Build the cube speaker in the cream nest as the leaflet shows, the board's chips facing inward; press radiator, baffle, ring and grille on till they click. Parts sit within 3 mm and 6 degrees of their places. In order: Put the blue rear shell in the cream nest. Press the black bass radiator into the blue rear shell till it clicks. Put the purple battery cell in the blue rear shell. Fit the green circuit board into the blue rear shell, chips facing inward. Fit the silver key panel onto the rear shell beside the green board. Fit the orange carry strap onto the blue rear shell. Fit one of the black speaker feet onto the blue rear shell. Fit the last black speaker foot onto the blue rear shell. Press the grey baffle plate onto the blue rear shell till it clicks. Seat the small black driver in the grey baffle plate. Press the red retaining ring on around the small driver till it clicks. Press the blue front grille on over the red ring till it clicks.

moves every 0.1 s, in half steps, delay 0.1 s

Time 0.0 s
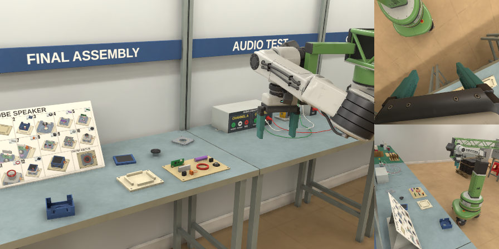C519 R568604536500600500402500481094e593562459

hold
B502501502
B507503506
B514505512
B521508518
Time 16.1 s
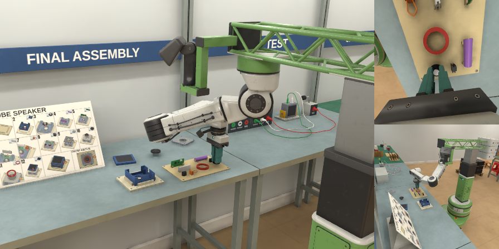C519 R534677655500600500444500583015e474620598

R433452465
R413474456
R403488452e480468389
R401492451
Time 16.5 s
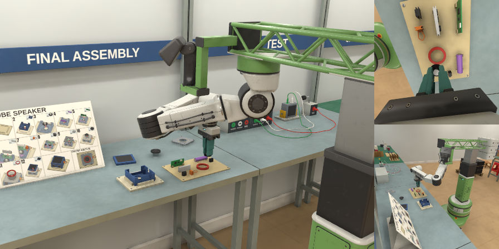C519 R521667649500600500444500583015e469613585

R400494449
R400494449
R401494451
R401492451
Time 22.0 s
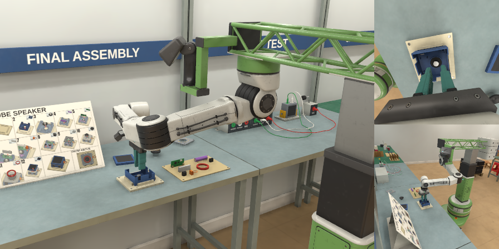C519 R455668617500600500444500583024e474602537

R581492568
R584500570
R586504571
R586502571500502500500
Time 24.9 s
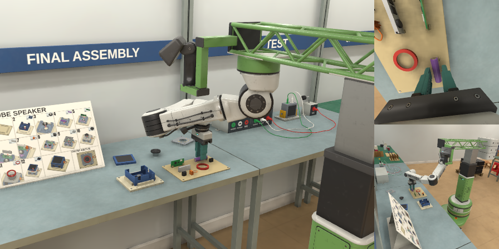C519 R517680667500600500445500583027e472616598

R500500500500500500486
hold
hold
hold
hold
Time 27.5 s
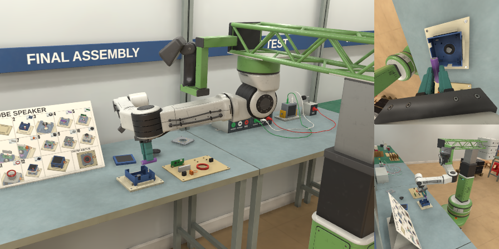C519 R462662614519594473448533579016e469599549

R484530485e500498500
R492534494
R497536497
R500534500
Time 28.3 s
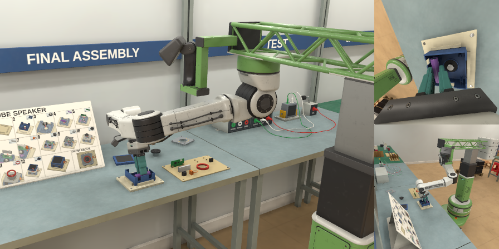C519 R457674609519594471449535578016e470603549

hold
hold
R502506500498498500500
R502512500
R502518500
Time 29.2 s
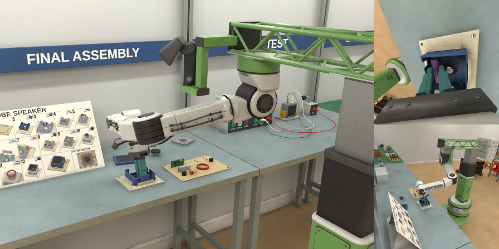C519 R457677609519594470448535578016e470605549

R500516498
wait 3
R502506500
R502500500500500500503
hold
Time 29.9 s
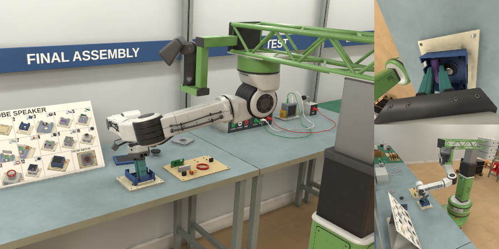C519 R457678609520593470448536578016e470606550

R500498500
R497490503
R495478505
R494462508e493474504
R497454513502500501495e493470504
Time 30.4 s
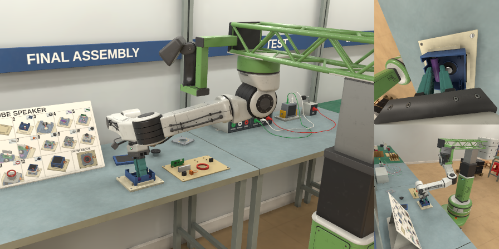C519 R457677610520593470448536578019e470605550

R511452528505500503500
R530456546507500504500
R549474564510500508500
R562490573515500511500
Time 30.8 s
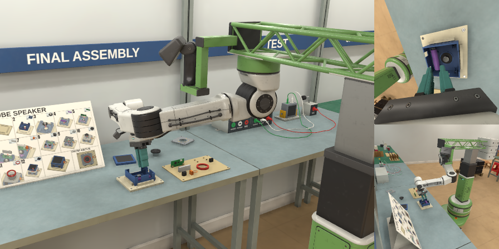C519 R458668614518594472448533579018e468600552

R569500576517500512500e496516526
R571500577517498512500e494512534
R569500577517498512500e494512541
R569500577519500510500e495514545
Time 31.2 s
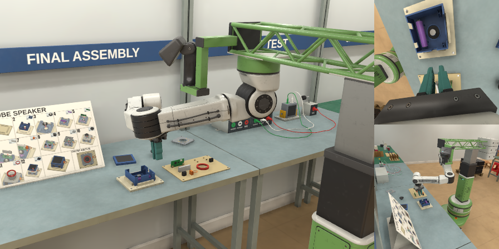C519 R473666631510598484445519581014e467603558

R568500574517500510500
R565502570517500510500
R549514554512500507500
R532524535507500504500
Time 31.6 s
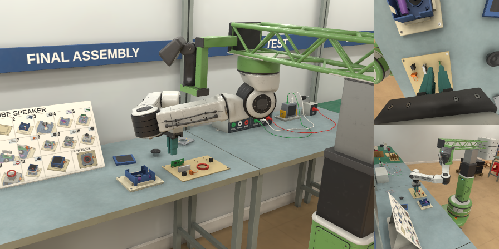C519 R487666646502600496444504583014e466606568

R517530518
R508528508502500501500
R503520503
hold
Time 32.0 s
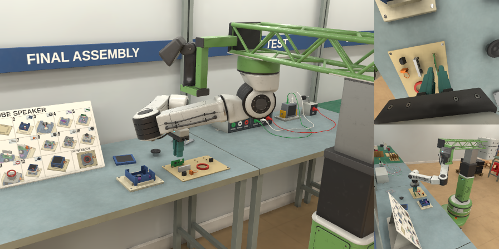C519 R492672651500600500444500583014e467610572

hold
hold
hold
R494506493
R491514490500502498500
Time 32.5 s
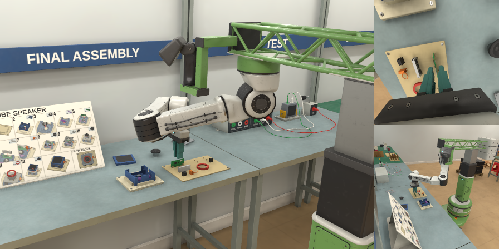C519 R492673651500600500444499583014e467611572

R494518491
R497516497
R500512500
hold
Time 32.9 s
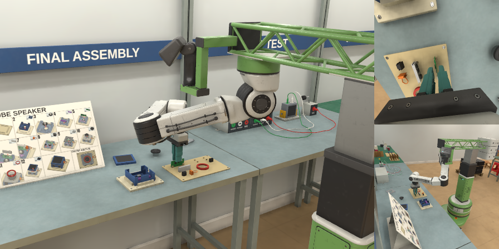C519 R491676650500600500445500583014e468612570

hold
R500500500500500500486
hold
hold
hold
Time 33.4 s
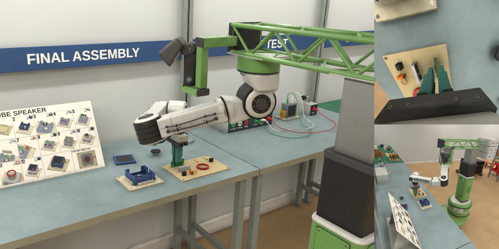C519 R491677650501600500445500583014e468613570

hold
hold
R500496500
R500478500
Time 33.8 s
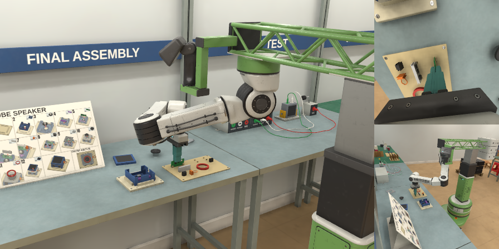C519 R491677650501600500445500583001e468613570

R498456499e492470500
R482440486
R462438470
R437456454
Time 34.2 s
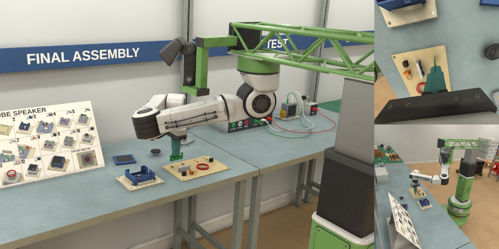C519 R488668648500600500445500583001e467608569

R421478441498500500500
R411488434
R411490434e513480429
R411490434e514480434
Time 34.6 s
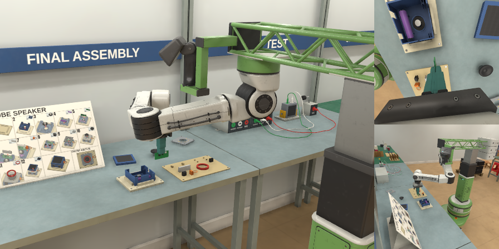C519 R471663636500600499445501583001e468603556

R414490435e515482445
R421496441e515492453
R433504449e512496466
R454516466e509506479
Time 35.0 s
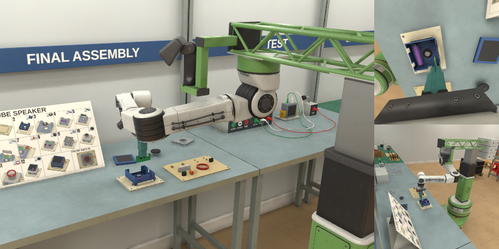C519 R454662624501600500445501583001e471600544

R475524482e506510490
R490530494e503514497
R497528497e502516501
R500518500e502508500
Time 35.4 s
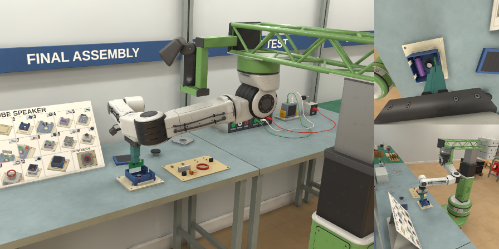C519 R449667620501600499445501583001e472602541

hold
R500500500500500502500
hold
hold
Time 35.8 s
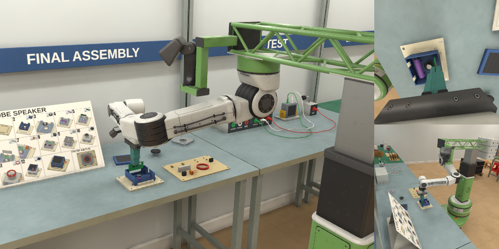C519 R449668620500600499445500583001e472603541

hold
R500506502
R500514502
R502520500500500498500
R502522500
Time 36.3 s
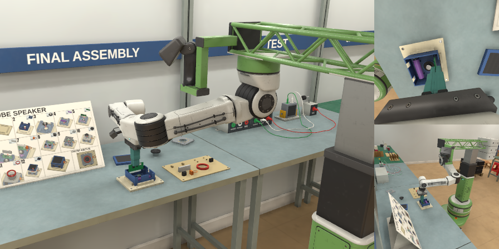C519 R449670620500600500445500583001e472604541

R500524500
R500524500
hold
hold
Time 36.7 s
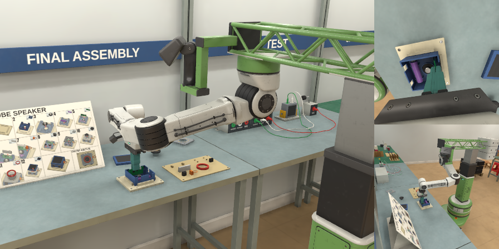C519 R449675620501600499445501583001e473606542

R500500500
hold
hold
R500500500500500500512
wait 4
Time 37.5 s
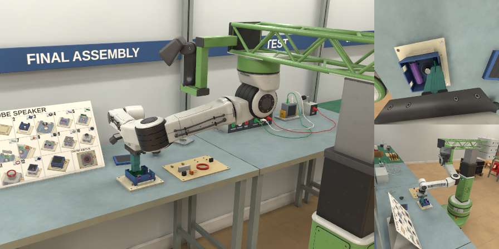C519 R449675620501600499445501583002e473607542

hold
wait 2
R502488500
R504466501
R523454509500500500503
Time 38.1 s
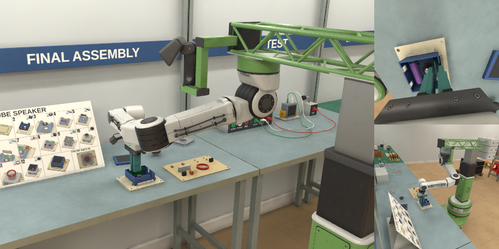C519 R449675620501600499445501583013e473607542

R557460523
R585474534e493490512
R600490539500500500500e491498521
R605500540
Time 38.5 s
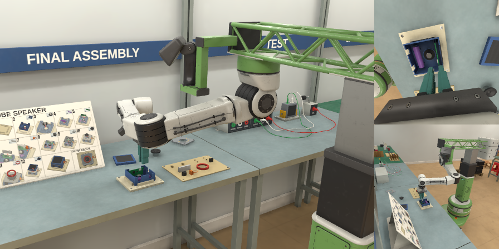C519 R457667623500600500445501583013e472604543

R608504543
R605502541
R605502541500500500500
R594508536e489518556
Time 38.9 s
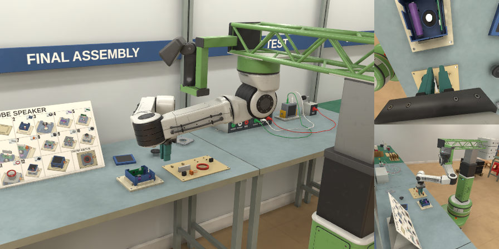C519 R479667631500600500445500583016e470606551

R571520527e493516547
R546528517e499522529
R525532508502500500500e505524513
R509528504
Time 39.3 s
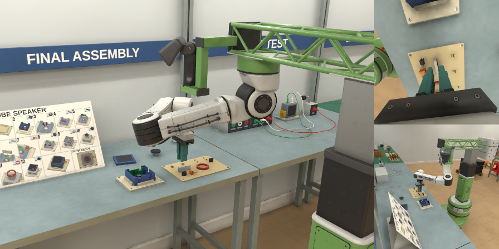C519 R497671638500600500445500583016e468610561

R500516502
R500504500500500500500
hold
hold
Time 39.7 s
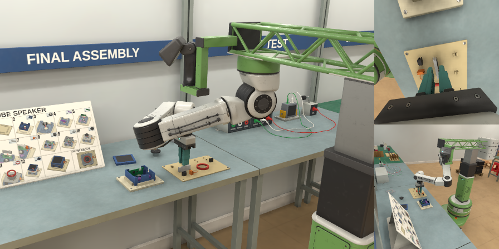C519 R498675638500600500444500583016e469613561

R500500500
hold
R500502500
R498508499
R493514496
R495516495
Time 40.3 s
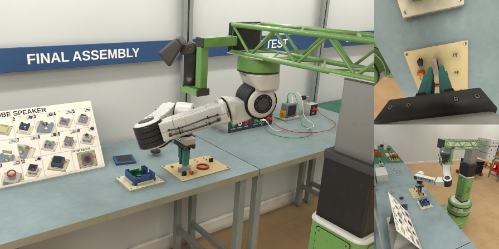C519 R498676638500600500445500583016e469613561

R498514499
R500510500
hold
R500502500
